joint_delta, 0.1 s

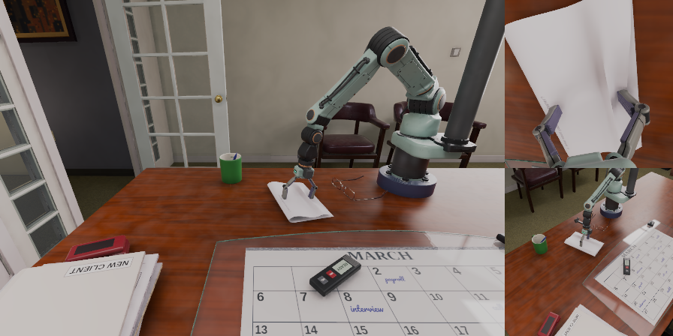R joints -39 57 -36 109 -29 9 -79, 379 102 12, 15 4 -99, -95 -28 -15, 82. Camera 482 758 397, 6 -92 -40, -100 -5 -2

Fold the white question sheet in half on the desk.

R524526513424479604525499
